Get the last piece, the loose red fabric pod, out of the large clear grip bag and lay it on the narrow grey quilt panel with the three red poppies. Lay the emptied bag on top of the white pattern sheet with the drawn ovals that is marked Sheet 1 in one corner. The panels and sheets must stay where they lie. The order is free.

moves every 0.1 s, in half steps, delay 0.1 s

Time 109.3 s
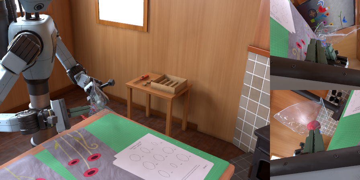C525 R459623488590496543530576443002e345639502 L467630505526499403435426484002e421642625

R475512497439472469500 L460526476523518433500
R475516497442472467500 L461528477520518432500
R476522496447474466500 L463530476517518435500
R479526499452474466500 L464530478515518442500
R479526499459476469500 L468530482513518449500
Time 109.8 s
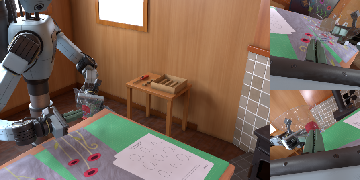C525 R452628486576501565563525427002e352641497 L457637499511506401402482488002e436630627

R483524498466480474500 L475526484509514457500
R490516500480488485500 L484516490504508473500
R498506501493496495500
hold
R500500500
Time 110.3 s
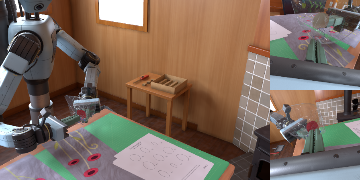C525 R449632486567504574574500433002e356643495 L452642496504509400400509496002e441623624

R499500498499500498500 L500498500500500497500
R496498495489498486500 L502494496501502482500
R497498493477496472500 L507492492502506465500
R496498488469494461500 L510490490504508451500
R496500485465492454500 L511488488503508443500
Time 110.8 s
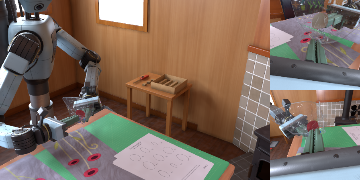C525 R448631485566503575574482435002e357644495 L453641495503509400404527500002e442621623

R494500487464492452500 L508486488503508441500
R496500488465494454500 L510486487503508443500
R495502491469494458500 L510488490503506449500
R499496493474494465500 L511484491500506456500
R511466491484498480500 L515458490500504474500
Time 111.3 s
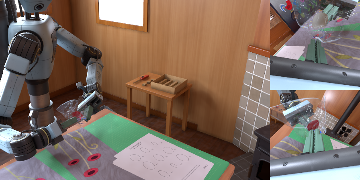C525 R446631482561500579560435453002e365647495 L456637492501511401430571507002e445615619

R518446491 L518444491501502492500
R502488499499500498500 L503490500
R487536506 L487538506
R497510503 L496510501
R512464496 L512462496
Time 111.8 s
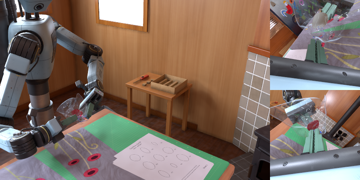C525 R447629481561499579556429457002e367648494 L457635491501511401436576508002e446611618

R504492499 L504492499
R487542506 L487544506
R485544507 L484546505
R494518502
hold
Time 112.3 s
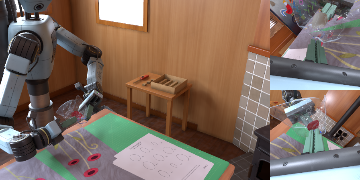C525 R446631481561500579556429457002e367648495 L456637491501510401436576508002e445613618

hold
L500500503500500500518
R500498500 L501500504
R500496500 L502498512
L499496524
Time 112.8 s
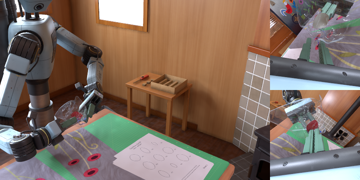C525 R446631481561500579556429457002e367648495 L456637492501511401436576508020e445613619

L498494545
R503502500501502502500 L500492564501498502524
R507504499506510511500 L503484562507492515500
R514504499514520520500 L503478549512486531500
R517506496519528526500 L500472538516482539500
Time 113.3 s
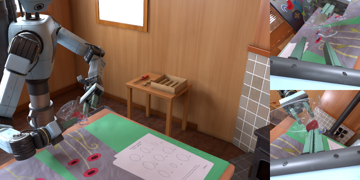C525 R448631481565501576557434452002e366648496 L457634506504514401429570508044e447616633

R520508496523534528500 L500468536517478540500
R523508497525538528500 L501462530517476543500e479532509
R525506496528538529500 L499460524515472544500e484522493
R526508494531540526500 L497458515514470543500e486516476
R525508496534540524500 L496454508514468543500
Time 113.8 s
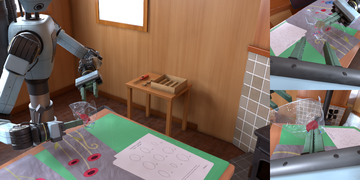C525 R454633480585506552550463421002e359648506 L456624514516533407407537497044e442624638

R522506495534538519500 L494452502513468541500
R522506495531536516500 L491452495512466537500
R520506496528532513500 L490452488509466534500e513464440
R516504497524528511500 L490454485508470529500e525444451
R510502500515516506500 L495474491505482519500e519458472
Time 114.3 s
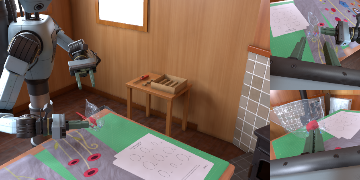C525 R460636479597510522523496403002e356649519 L454611513528550418405505470044e442622625

L497492497
hold
hold
L500500500
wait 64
L506510495500508500500e510488510
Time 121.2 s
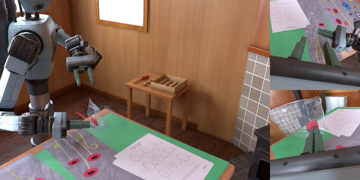C525 R460636479598510519519500402002e356649522 L454609512529553420406500465044e444617621

L514520489500516500500e521474519
L523532481502524499500e518478519
L527538476500528500500
L521538472500522500500
L515530470500514500500
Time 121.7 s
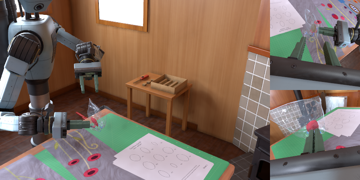C525 R460636479598510519519500402002e356649522 L459616508515553417402500483044e447613624

L506526467
L504524466
L500518472
L501512479500500500484
L501508489e499494493
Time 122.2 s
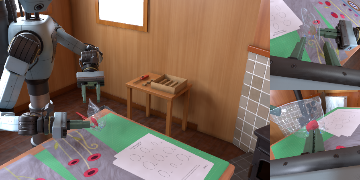C525 R460636479598510519519500402002e356649522 L460622499511553416401500487044e445613618

L499504496500500500469e506488501
hold
L501498502500500500493
L500498500500500500494
hold
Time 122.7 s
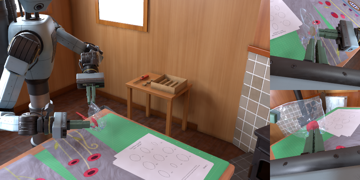C525 R460636479598510519519500402002e356649522 L460623498511553416401500487003e446611617

L500500500500500500495
hold
hold
L498500501
R497502497500496500500 L497496503
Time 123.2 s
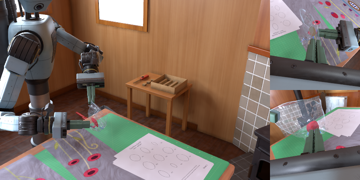C525 R460636479598510519519500402002e356649522 L460623498511553416401500487002e446611617

R493504495500490500500 L494492502503502500500
R489508493500482500500 L493488501507504499500
R485510491500476500500 L488484502508506501500
R482510491502474499500 L487482503508506501500
R482512491502474499500 L487480503508506501500e512466493
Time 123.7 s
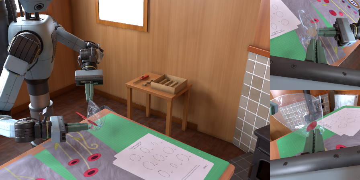C525 R458637478594510533533500406002e356648515 L458620499508557419400500490002e447608616

R483514488500472500500 L487478503510506500500e515458496
R483514485498472501500 L488476504510506500500e515454496
R481516482498474501500 L487474506508506501500e513456497
R481518482498478501500 L488472507507506502500e512460498
R482522481497480503500 L490470510507506502500e511460501
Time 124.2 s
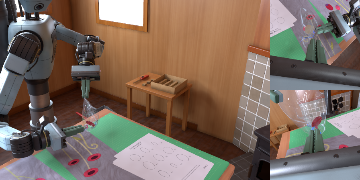C525 R453638476581505558558500419002e359646501 L454617499503565424400500496002e450598614

R486520483497482503500 L492472512506506501500e510464502
R490518485497490505500 L495476509504504499500e507472502
R494518487497498505500
hold
R498512491
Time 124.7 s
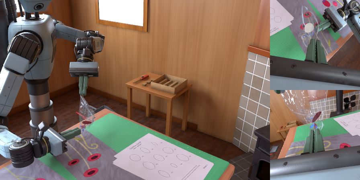C525 R451639475572504569569499428002e361645493 L452614499500569427400500500002e451591613

hold
R497510493 L503488503e506482508
R499506498 L502496499e509464508
R499504498497504505522 L503498497e508464507
L504498499e505472503
R495502494 Le504480505
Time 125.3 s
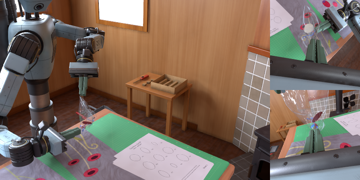C525 R451639475573506568568500427005e361645494 L452614498501568427400500500002e452586613

R488498489 L501500502
R475498479
R461498465 L498498501
R467494460505498503512 L502500506496502501500
R493488462513492513500 L510506512486506501500
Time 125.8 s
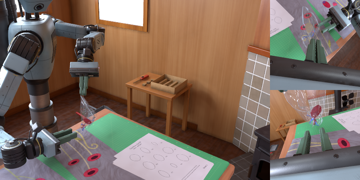C525 R445639470574507567568500426023e358643492 L452614499501568427400500499002e452584614

R513484469519488521500 L518512519474508503500
R523482474522486524500 L519514523470510504500
R523482481523486525500 L519514526467512504500
R524482486521486526500 L523514528464512503500
R525482493521486526500 L523516528464512503500
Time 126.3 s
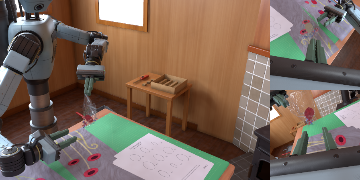C525 R447635462565507576573524436036e363636477 L456617504493550414400498507002e454597625

R527480501520486528500 L521516526466510502500
R525482508520488528500 L519514523468510502500
R524482514517488525500 L518512522473508501500
R520488512512490518500 L513510516480506501500
hold
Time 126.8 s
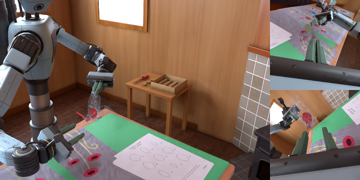C525 R454630463553507585570553452036e370630467 L462620510483522404401499517002e446619633

R501500502 L500500500
hold
L500500500499500498500
hold
L500500500500500500500
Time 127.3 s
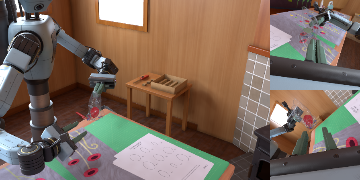C525 R456629463551507586569557455035e372629466 L463621511482517403402500518002e444622633

hold
R505496509500496500497
R514492524500488500500
R524490540500482500500
R527490550500482500500
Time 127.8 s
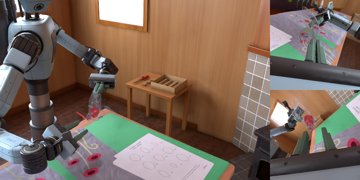C525 R457628466547507588571557458033e373629465 L463621511482517403402500518002e444622633

R521494552500486500500
R512496547
R507500538
R505502529
R502502519500500500488
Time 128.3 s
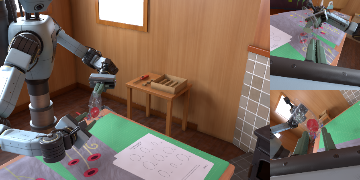C525 R462627478538507592574557465032e377631466 L463621511482517403402500518002e444622633

R502500509
R501500502500500500478
hold
R499500498500500500494
R500500500500500500495
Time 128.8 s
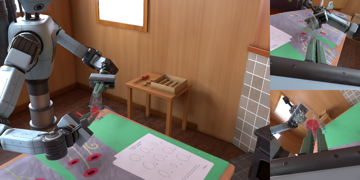C525 R463627481538507592574557465010e376632466 L463621511482517403402500518002e444622633

hold
hold
R499500498
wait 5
R493508495499502496500 L495492497510498500500
R485516491501504492500 L489484493522496498500
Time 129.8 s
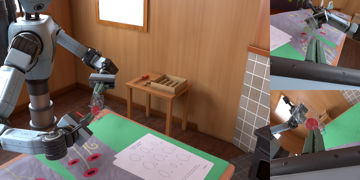C525 R462627481538507592574557465003e376632466 L463621511482517403402500518002e444622633

R480522488501506489500 L484478490527494496500
R479526486499506486500 L482474491530494496500
R477526485499506486500 L482472491532492495500
R477526485497506487500 L482472491532492495500
R480524485498506488500 L484476493530492496500
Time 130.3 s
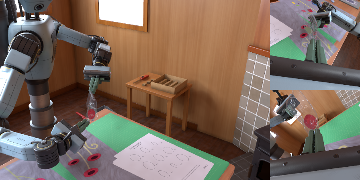C525 R457633478543502590579548461003e372635471 L459616509488542410401499513002e454601632

R483520488500506490500 L488480494526494497500
R489512493 L493488498514496499500
R497504497499500498500 L498494501504498499500
L501498502
hold
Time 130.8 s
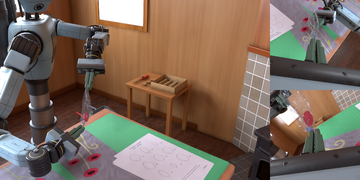C525 R454637476546500589580542458002e370637475 L456612507494557418400500508002e456587627

L500498503
L501488514
L502480524
L501484520
hold
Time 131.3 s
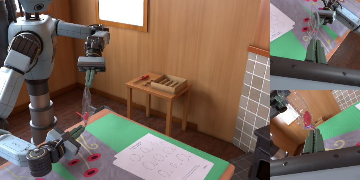C525 R454637476546500589580542458001e370637474 L457609510494557418400500508002e456586630

hold
hold
R498500501
R500500500 L500500500
hold
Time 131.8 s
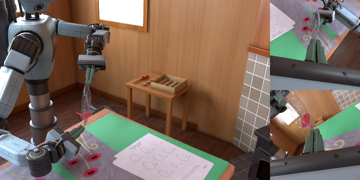C525 R454637476546500589580542458001e370637474 L457609511494557418400500508002e457586630

hold
hold
hold
R493506485494502489533 L498514507488500502500
R483512470486504480500 L494528512476498502500
R481514464484506477500 L493538516467498501500
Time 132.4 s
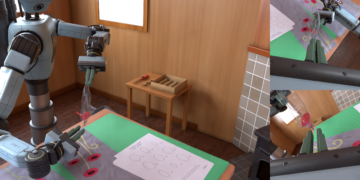C525 R453638473547500588582537456017e370637474 L456611512494553415400500507002e456588632

R480512462484506477500e492492493 L490542516464498503500
R480514462483506475500e489484486 L489550514461498503500
R481514464483506475500e493486488 L489552512461498503500
R482512468485504479500e497490490 L489544509466500502500
R486510473487504484500e496488488 L493536503473498501500e470556511
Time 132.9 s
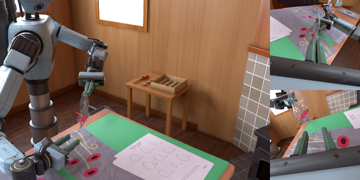C525 R447641463552503585585510448034e369635473 L453623515494521402400499506002e451611643

R490508478490502488500e494486489 L496534501476498502500e439600501
R493506488494502492500e497492493 L493536501474498500500
R497502497 L494536502473498499500
L496524501
L497508500494500499500
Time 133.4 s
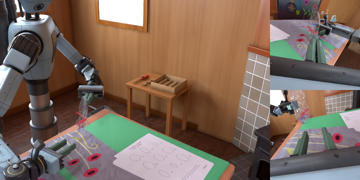C525 R445642460554504584584500446034e368633471 L452632516496497400400499504002e431637642

L500500500
R500500500
hold
hold
L503496500502498524500
L504492499502498550500
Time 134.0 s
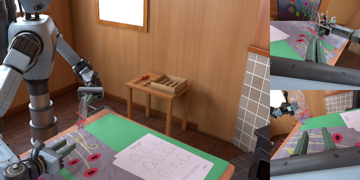C525 R445642460554504584584500446034e368633471 L451633516495496400400500505002e427640641

L506490498502496566500
L507490499502496576500
L509492498503496583500
L509492498501496587500
L509494498499494588500
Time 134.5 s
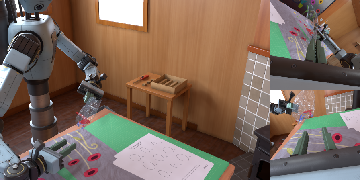C525 R446642460554504584584500446034e368633471 L453630515501498400419441501002e436632644

L508498501499494588500
L507500499497494585500
L504500499494494579500
L502500499495496571500
L503500500495496558500
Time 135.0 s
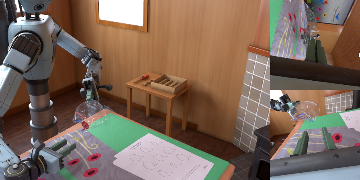C525 R446642460554504584584500446034e368633471 L455630515508499400486401500002e441626644

L503500500498498532500
hold
L500500500501500502500
L500500500500500500500
hold
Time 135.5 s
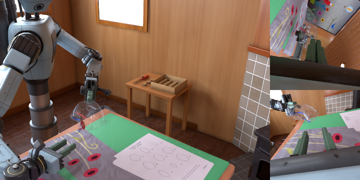C525 R446642460554504584584500446034e368633471 L456630515510500400514401501002e442625645

hold
L499494498497500515500
L499486498494502541500
L497482497492502560500
L497482497491504569500
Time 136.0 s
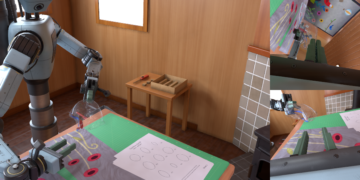C525 R446642460554504584584500446034e368633471 L455628515509499400528404503002e442626644

L497482497491504572500
L497482497491504574500
L497484497490504577500
L496486495490506580500
L496488495491506582500
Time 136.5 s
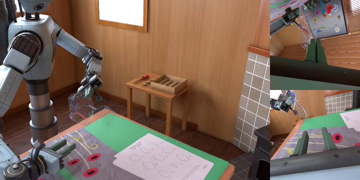C525 R446642460554504584584500446034e368633471 L455624514507497400583444508002e442625644

L497492497491506582500
L496494498493506583500
L497498497493508583500
L496500495493508583500
L497502497493508583500
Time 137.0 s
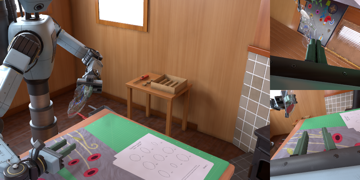C525 R445642460554504584584500446034e368633471 L454622513505494400598519503002e442625643

L497506497493508580500
L497508497493510577500
L497508497495510576500
L497510497497508572500
L497512497497508567500
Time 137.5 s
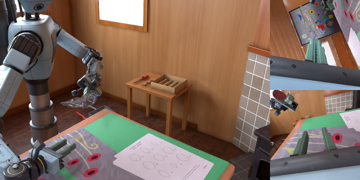C525 R446642460554504584584500446034e368633471 L453623512502491400557582494002e443624642

L497512497496508562500
L499510498496506547500
hold
hold
L500500500500500500500
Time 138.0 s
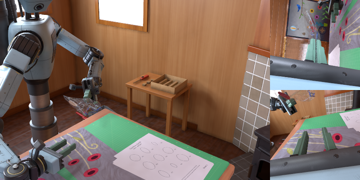C525 R446642460554504584584500446034e368633471 L453626512501489401514598490002e444622641

hold
L496502501504502499500
L490506500510502500500
L486510501517502502500
L486512501521502506500
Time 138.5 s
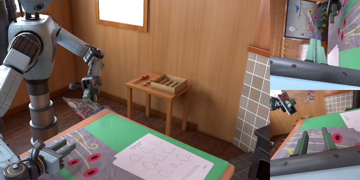C525 R446642460554504584584500446034e368633471 L452626512500493400514599493002e444622641

L486510501524502520500
L486506499523502535500
L489504496523498548500e497506493
L492504493523496554500
L494504492522492556500
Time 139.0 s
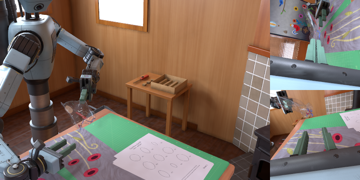C525 R446642460554504584584500446034e368633471 L448628512498514401490598514002e444622641

L497502493522490556500
L502502493517488556500
L509498492510486554500
L513498497505484550500
L514498499502484547500
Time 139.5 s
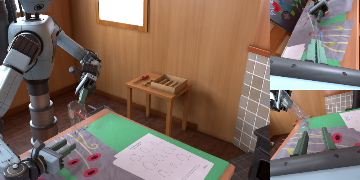C525 R446642460554504584584500446034e368633471 L448629510495529404440576526002e440627636

L510498500501490533500e492506493
L504498499500496513500
hold
hold
hold
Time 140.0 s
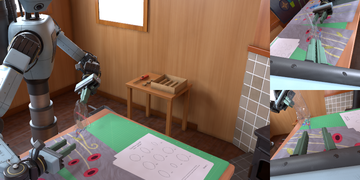C525 R445642460554504584584500446034e368632471 L450628510496529404422559521002e438629634

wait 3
L491506502497508474500
L484514505494516445500
L481520508492520429500
L479522506491520425500e520480522
L483522504491520428500e522474518
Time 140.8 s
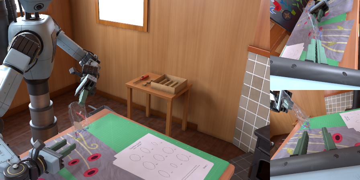C525 R445642460554504584584500446034e368632471 L447631511496527404449582525002e439628637

L485516504495518437500e517476512
L493508503498510463500e511484507
L497502503500504487500
hold
L500500500
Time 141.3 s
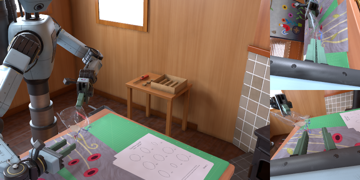C525 R445642460554504584584500446034e368633471 L444635512496524403492597524002e443623640

L500498500497500497500
L499486498489502483500
L497472500479506468500
L497466500472506459500
L497464500468504454500
